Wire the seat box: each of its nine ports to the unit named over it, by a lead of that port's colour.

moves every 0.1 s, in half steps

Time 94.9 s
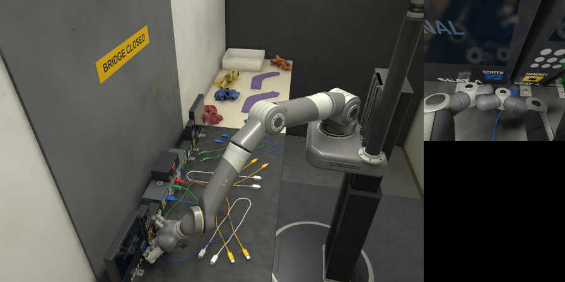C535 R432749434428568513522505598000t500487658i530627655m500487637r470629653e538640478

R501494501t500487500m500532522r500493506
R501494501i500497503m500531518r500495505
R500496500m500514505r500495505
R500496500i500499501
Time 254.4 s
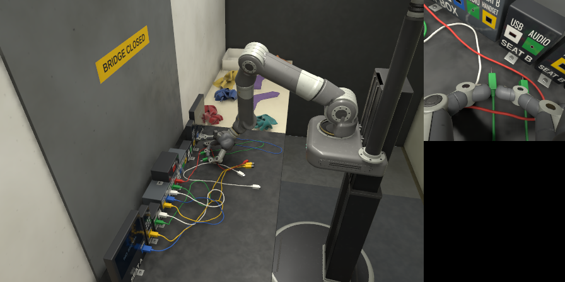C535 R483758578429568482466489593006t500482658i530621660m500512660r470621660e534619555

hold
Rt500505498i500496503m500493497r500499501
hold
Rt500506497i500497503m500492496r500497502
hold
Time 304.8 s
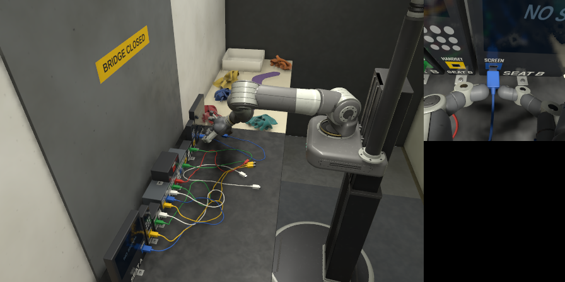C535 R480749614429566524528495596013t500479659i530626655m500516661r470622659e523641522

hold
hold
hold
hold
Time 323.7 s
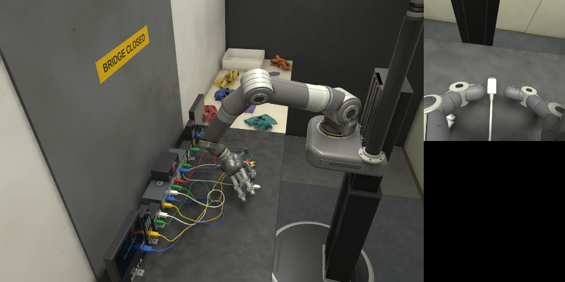C535 R536752523570568477478490403028t500473658i530625657m500525661r470619662e532624503

hold
R501500501500500500500
hold
R500500500
R500502500m500499499
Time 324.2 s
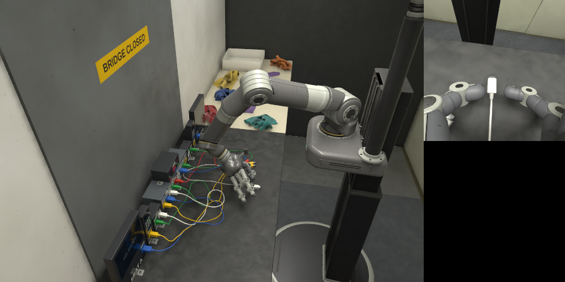C535 R536753523570568478478490403028t500473658i530625657m500525661r470619662e531625503

R499512501t500501500r500505496
R497522500
R497524500501500501500r500505496
R499522499r500504496
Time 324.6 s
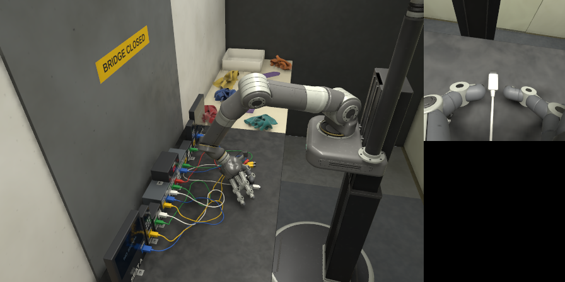C535 R535757523570568478478491403027t500474658i530625657m500524660r470623659e530628504

R501516499
R500510500
R500506500500500500500
hold
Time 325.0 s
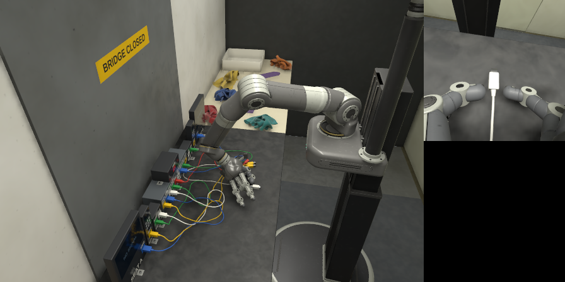C535 R536759523570568477479489403026t500474657i530625657m500524660r470625656e529629504

R499502499
Rr500499501
Rt500504500m500496500
Rm500495500e502506487
hold
Rt500503500m500495500
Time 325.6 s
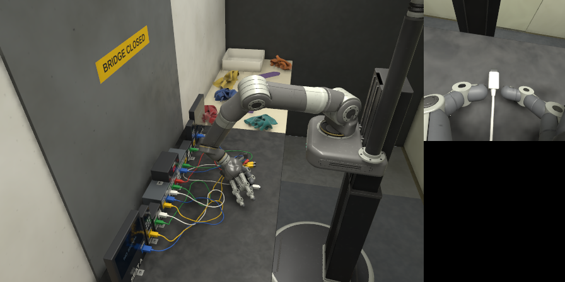C535 R536759523570568477479489403019t500478657i530625657m500520660r470625656e529630503

R500500500t500503500m500495500
Rm500495500
Rt500503500m500495500
Rt500504500m500495500
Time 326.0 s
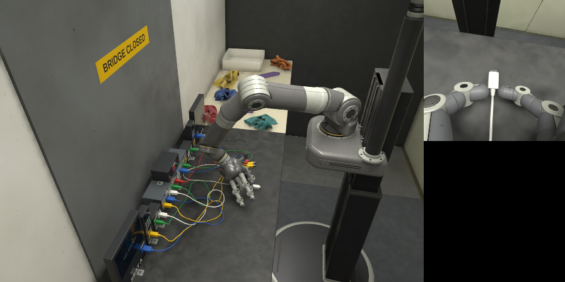C535 R536759523570568477479489403012t500480658i530625657m500515660r470625656e529630503

Rt500502499i500499501m500496498
Ri500497503m500496497r500496504
Rt500503498i500495504m500494497r500494505
Rt500504498i500495504m500494497r500493506
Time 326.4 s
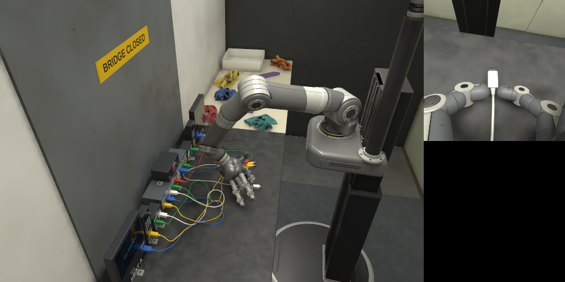C535 R535759523570568477479489403010t500480658i530623658m500514660r470625656e529630503

Ri500496503m500493497r500495505
Rt500505498i500495504r500493506
Ri500495504m500492496
Rt500506497i500495504m500491496
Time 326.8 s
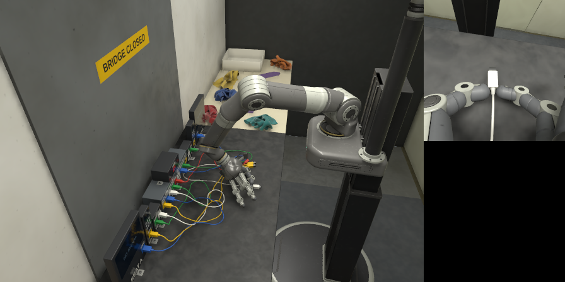C535 R535759523569568477479489403010t500481658i530616664m500513660r470624658e529630504

Rt500507497m500490495r500493506
Rt500507496i500497502m500489494
hold
Rt500508495i500497502m500487493r500493506
hold
Rt500509495i500498502m500486492
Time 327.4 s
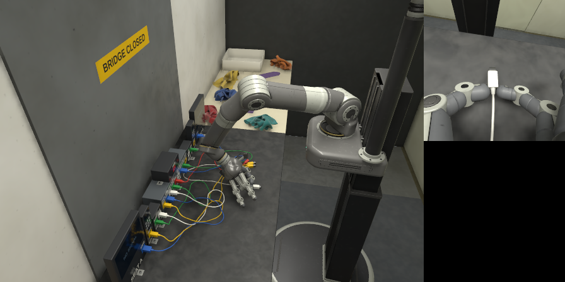C535 R535759523569568477478489403010t500481658i530611667m500513660r470623658e529630504

hold
Rt500510494i500498501m500484491r500492507
Rt500511494i500501499
R501500501i500501499m500483490r500491507
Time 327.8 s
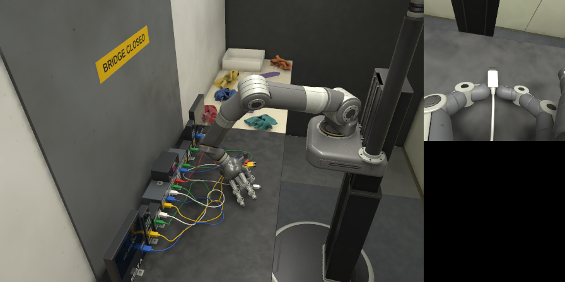C535 R535759523569568476478488403009t500481658i530610668m500513660r470622659e529630504

R501486501504502499500i500498501m500482490
R501470501508506500500
R497454500518518505500t500513493i500496502m500481489r500497502
R492442500525530509500t500513492i500495503m500481488r500501499
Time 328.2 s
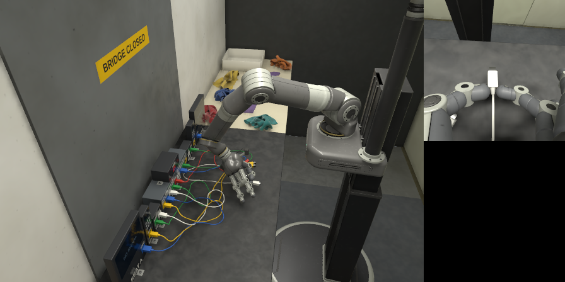C535 R534751523564572476469496405009t500481659i530607670m500513661r470609669e533623502

R484438501528542512500i500494504m500480487r500501499e545432469
R477440502531550515500t500514492i500493504m500479487e548436466
R472448502531556515500t500514491i500495502m500478486e546444467
R469458505528558515500t500515491i500498501e543458467
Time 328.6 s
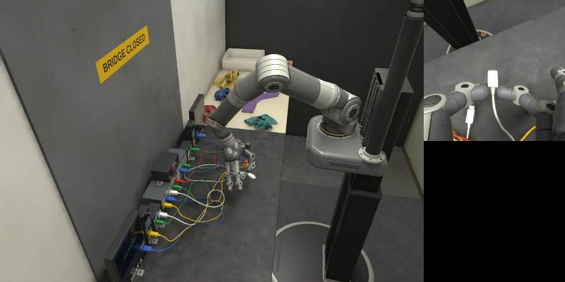C535 R529739523544585472433510426009t500481659i530600674m500513661r470606672e543609495

R466466505527558513500m500477485e539470469
R463470505524558513500t500516490i500499500e535476467
R460476505521560513500m500476484e532484464
R459480503518560513500e531492463
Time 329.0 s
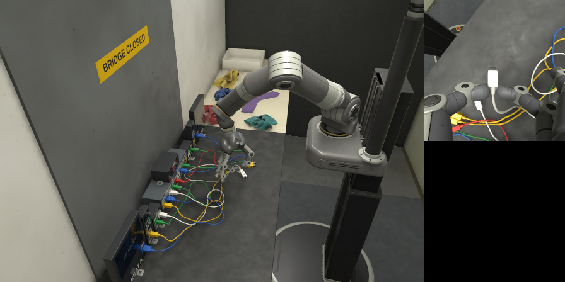C535 R519733524522594472407512466009t500481659i530598674m500513661r470606672e551603488

R457480505517560515500t500517489i500499501m500475483r500504497e531496460
R457482505514562515500e528500457
R456486503512564516500i500498501m500473482r500503498e527508455
R453490506511562514500t500518488m500473481e525516451
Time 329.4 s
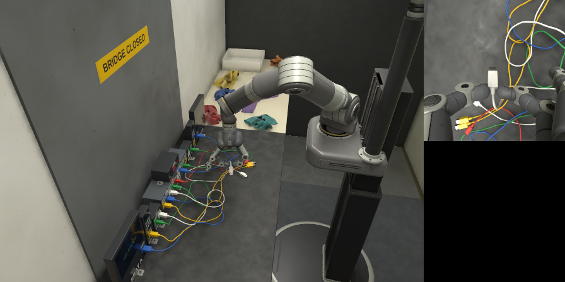C535 R509729525498597477401502515009t500481659i530597675m500513661r470604673e557603479

R453492506509562516500i500497501e521526450
R452496504507562519500e521530447
R455500504504562521500e521538447
R453502506501562521500e520546445
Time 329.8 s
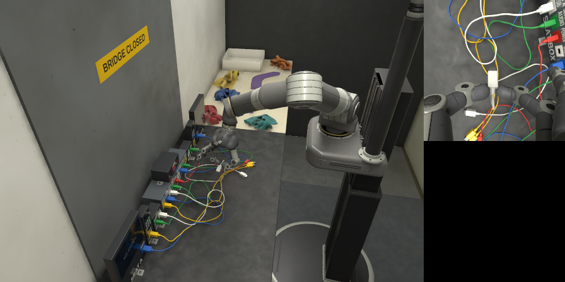C535 R499729526479597486417490555009t500481659i530595676m500513661r470605672e562610467

R452506504499562523500
R450510506498562524500
R450514506496560525500
R452520504496558528500
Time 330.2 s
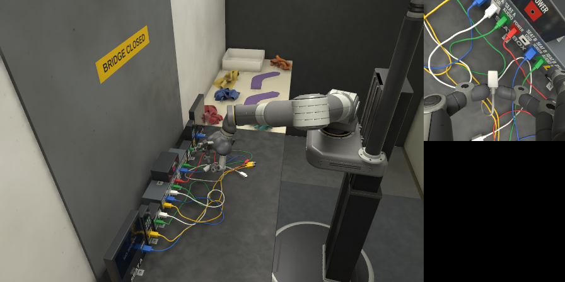C535 R487730528459591499454480587009t500481659i530595676m500513661r470605672e566622456

R452528504493558531500
R452534504492558532500
R450542509492556535500
R452550507491552537500
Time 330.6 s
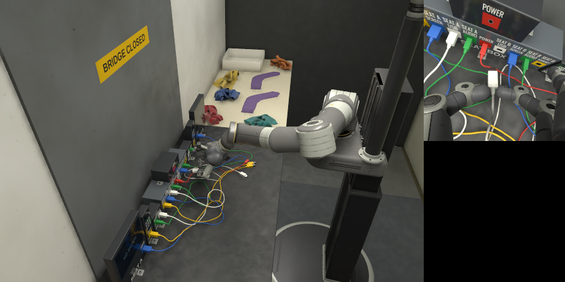C535 R474738530439578518507482598009t500481659i530595676m500513661r470605672e570640447

R456554506491544534500
R464554506494534528500
R474548508498520518500
R484538507500506508500
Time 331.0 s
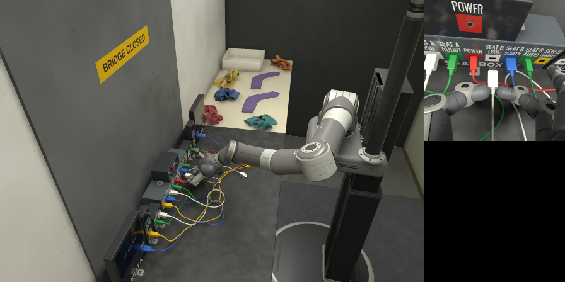C535 R466747531432567529530490595009t500481659i530595676m500513661r470605672e572659443

R493524504t500517489i500499501m500475483r500502498
R499510501500500500500t500515490i500498501m500477485
Rt500513493i500495502m500481489r500501499
Rt500510495m500485492
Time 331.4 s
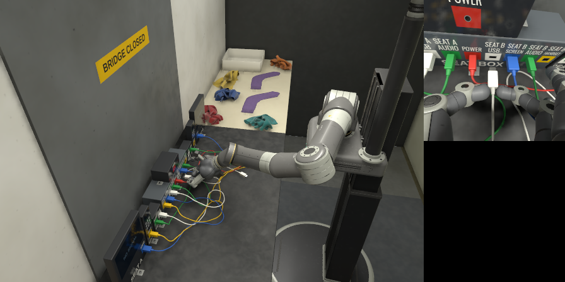C535 R466749531431567529530490595009t500481659i530592677m500513661r470601674e572662443

Ri500499500r500505497
Ri500509496r500507496
Ri500517492
Ri500516491r500506496
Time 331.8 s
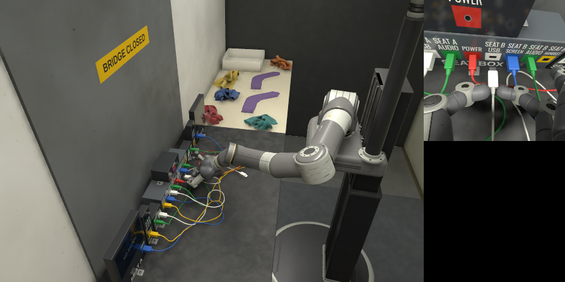C535 R466749531432567529530490595009t500481659i530602673m500513661r470607671e572662443

Ri500516490r500507495
Ri500515489r500508494
Ri500513491r500509493
Ri500509493r500510492
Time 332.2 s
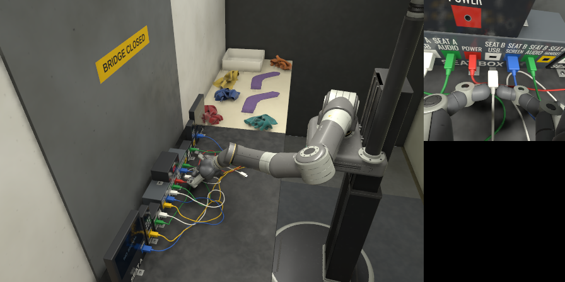C535 R466750531432567529530490595009t500481659i530619661m500513661r470615665e572662443

Ri500506495r500511491
Ri500506495r500509492
hold
hold
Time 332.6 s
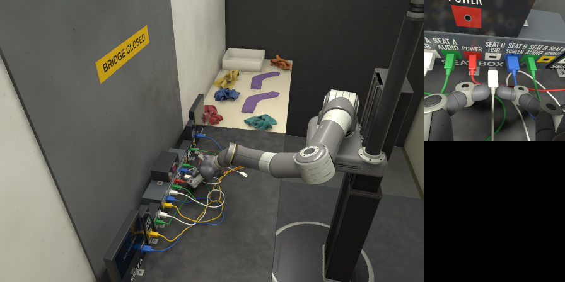C535 R466750531432567529530490595009t500481659i530626655m500513661r470623659e572662443

R489498505494500503500
R479496509487498504500
R479498509
R486500505
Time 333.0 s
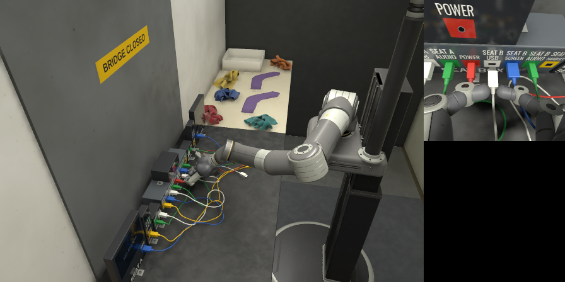C535 R462749533430567524530496595009t500481659i530626655m500513661r470622659e567662446

R490500501
hold
hold
hold
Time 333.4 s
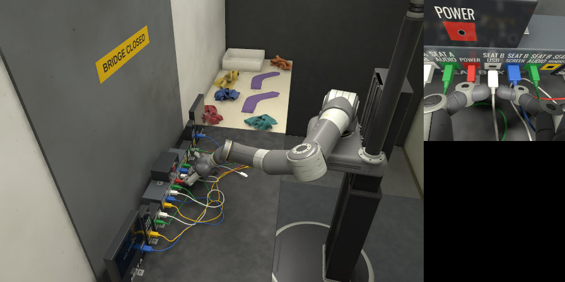C535 R461749533430567524529496596009t500481659i530626655m500513661r470622659e566662447

R499500501
R496500501
R496500501
R496500501
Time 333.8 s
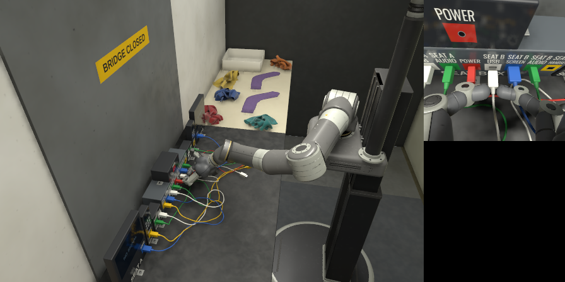C535 R460749533430567524529496596009t500481659i530626655m500513661r470622659e566662447

R494500503
R494500503
R494500503
R491500503
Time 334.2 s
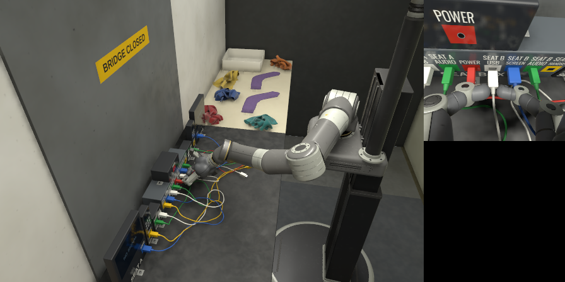C535 R460749533430567524529496596009t500481659i530626655m500514661r470622659e565662447

hold
hold
R491500503
R489500503
R487502504
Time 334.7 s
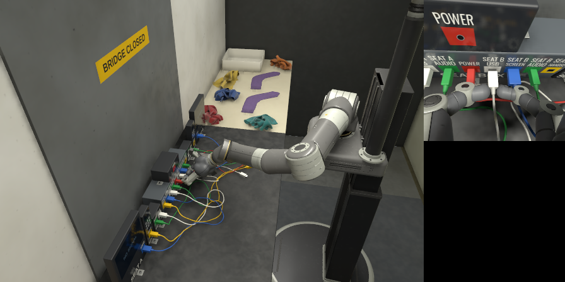C535 R459749534430568524529496596009t500481659i530626655m500514661r470622659e565662448

R484502504r500506495
R483502505
R480504505
R481504507r500501499
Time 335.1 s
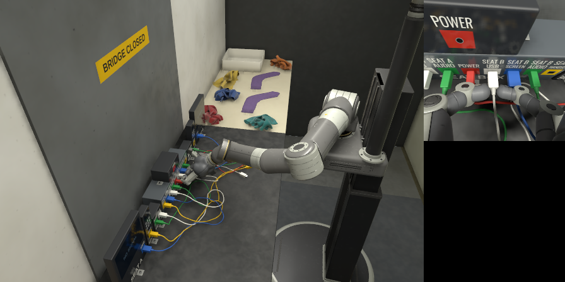C535 R458749534430568524529496596009t500482658i530626655m500514661r470627655e564662448

R480504505
R480504505
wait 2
R480504505
R479504506
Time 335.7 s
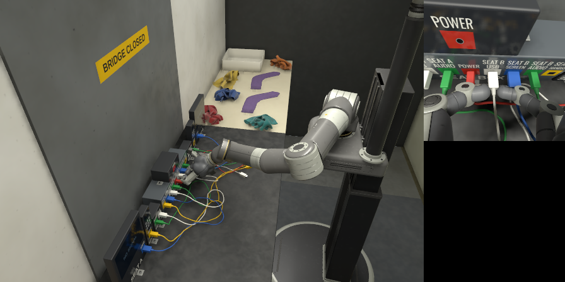C535 R458749534430567524528496596010t500482658i530626655m500514661r470626655e564662448

R477506505
R476506506
R474506505
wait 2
R486506502t500505498m500491497
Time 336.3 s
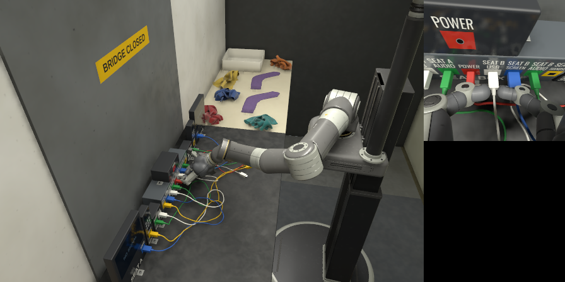C535 R458749534430567523528496596010t500482658i530626655m500514660r470626655e563663449

R497506500t500499500m500499500
R504504499t500498500m500501500
R509504497t500497500m500503500
R511500497t500496500m500505500
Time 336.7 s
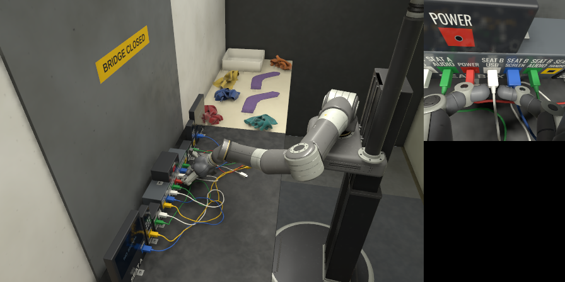C535 R459749534430567524529496596013t500480658i530626655m500516661r470626655e564663448

R509494497t500493500m500507500
R509482497t500495500i500499501r500499501
R511474500497502500500t500498500
R518468502489508497500
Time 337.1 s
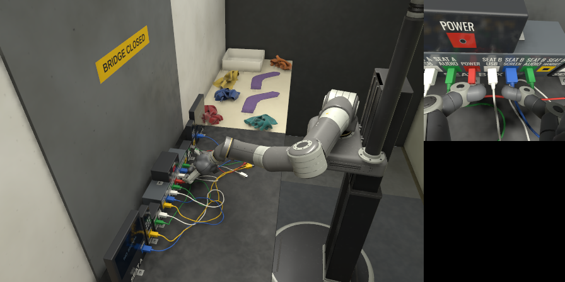C535 R462745533431568524531498595023t500475658i530626656m500522661r470626656e566659447

R525466506478516491500i500499501r500499501e480402522
R538468514464528485500e472390537
R550474521457536480500e472396546
R560484529458540476500e470396556
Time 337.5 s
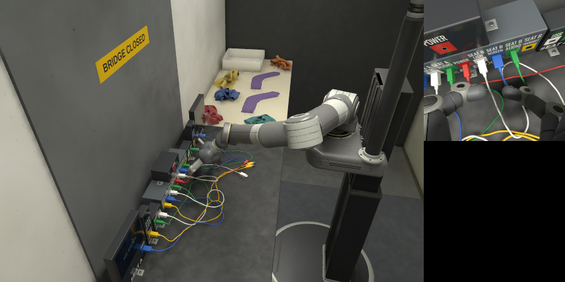C535 R471739536444581517552518584023t500475658i530625657m500522661r470625657e562638453

R561490530465542475500
R557494528472540477500
R553498524478538477500
R552502523482536478500
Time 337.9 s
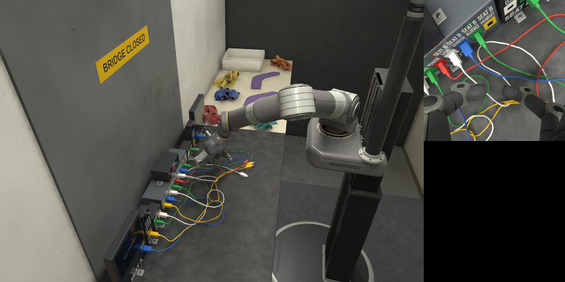C535 R484738542463592514577522560023t500475658i530625657m500522661r470625657e557619465

R550502524488536478500e491488517
R556504527491540476500e491508503
R561506530494546476500
R566510534499552473500
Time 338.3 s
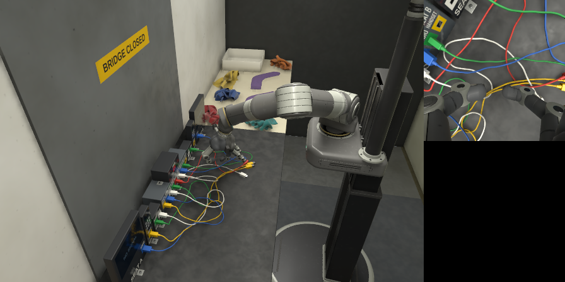C535 R496739547481597516593513534023t500475658i530625657m500522661r470625657e555619467

R570512536505556470500
R571516534511556471500
R570518533518556472500
R567522533526556472500
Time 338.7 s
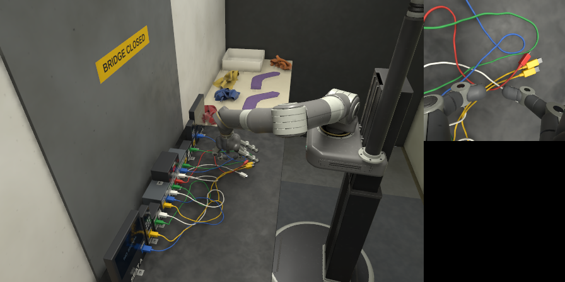C535 R514743556514595527599490487023t500475658i530625657m500522661r470625657e553633463

R561524530532554473500
R556526527537550476500
R547528524542544480500
R538528517541538483500
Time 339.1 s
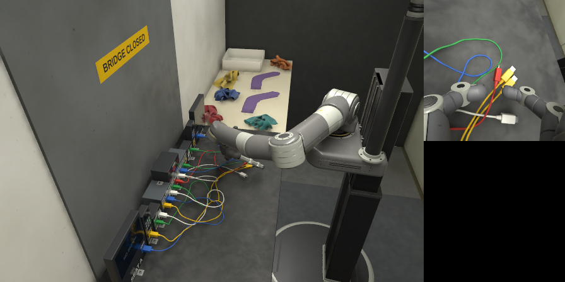C535 R526748562541580543584484448023t500475658i530625657m500522661r470625657e552658457

R527526511537530484500
R517524509529520489500
R510522507519512493500
R506514503
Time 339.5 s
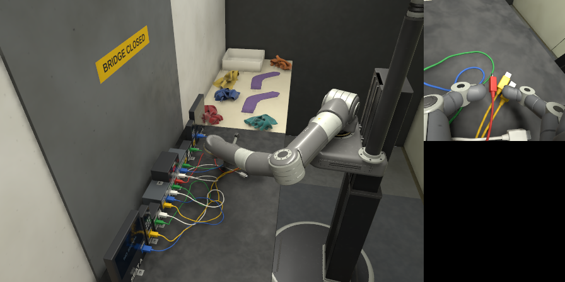C535 R529753564553568551575490434023t500475658i530625657m500522661r470625657e554675457

hold
R500500500500500500500
hold
R497498503500500503500
R494488520500498508500
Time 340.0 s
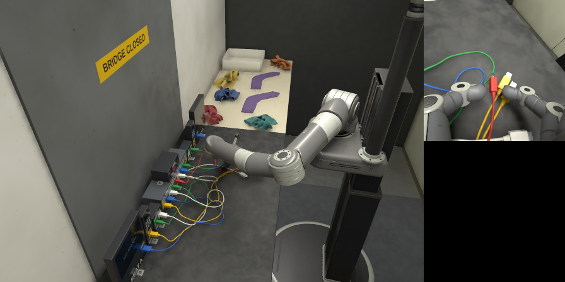C535 R529753564553568551575491434023t500475658i530625657m500522661r470625657e554676458

R490478539500498517500
R486470560501496524500
R481466576499494528500e481486515
R479470583499494531500
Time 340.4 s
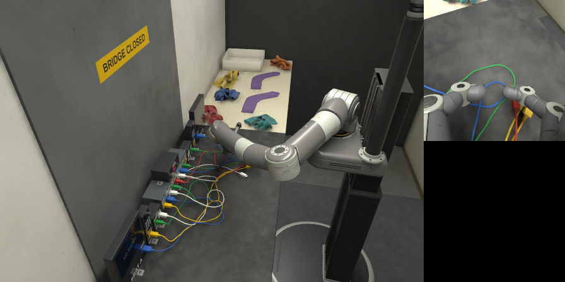C535 R525746579537577551577505436023t500475658i530625657m500522661r470625657e551673460

R481478582501494533500
R485488569502494528500
R490498553502496526500
R493508537501496521500
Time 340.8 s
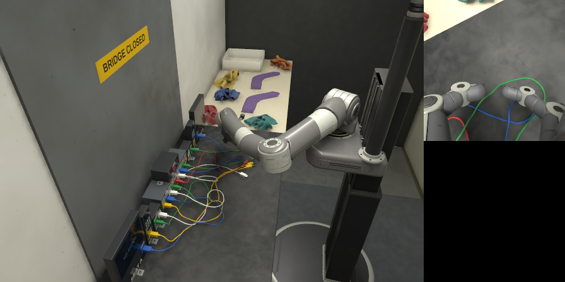C535 R521745593519583553576522439023t500475658i530625657m500522661r470625657e545670466

R498512521501496516500
R500514508
R500514503
R499512501
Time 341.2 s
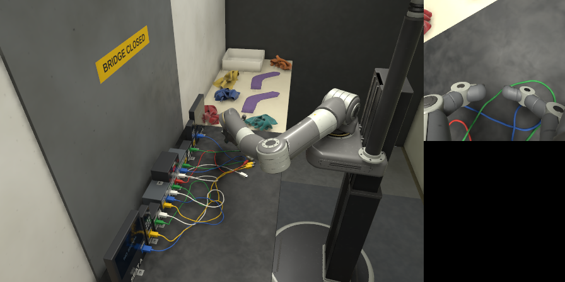C535 R521748595514584553576525440023t500475658i530625657m500522661r470625657e544671467

R500510500
R499506493500500503500
R496502487
R496500482500500500500
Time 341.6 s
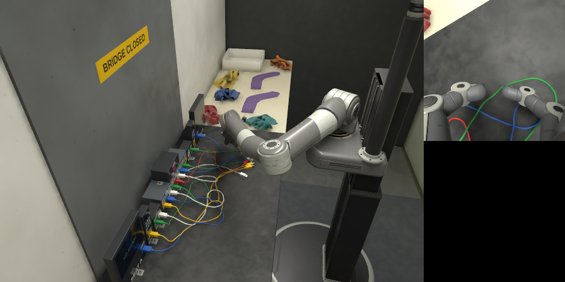C535 R521749594513584553575526440023t500475658i530625657m500522661r470625657e545672466

R499500479
R502500479
R505500479
R505500482
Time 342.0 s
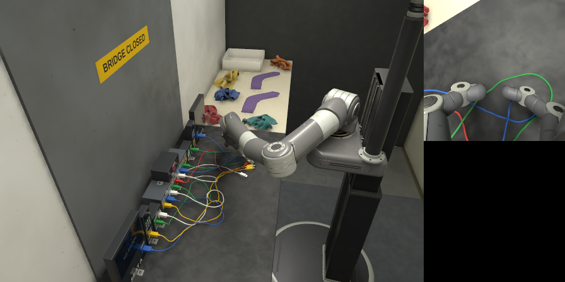C535 R521749588513584553576526440023t500475658i530625657m500522661r470625657e548671462

R505500485
R505500490
R502500496
hold
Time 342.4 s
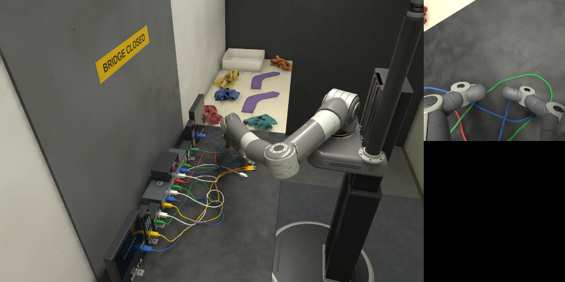C535 R522749587513584553575526440023t500475658i530625657m500522661r470625657e550671461

hold
hold
R492500500
R483500500
R482500498r500501499
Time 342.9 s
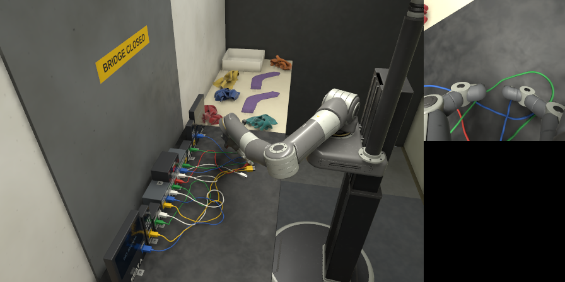C535 R520749586513584553575526440023t500475658i530625657m500522661r470625657e549671461

R482500498
R485500495
R489500491r500499500
R497500489r500499501
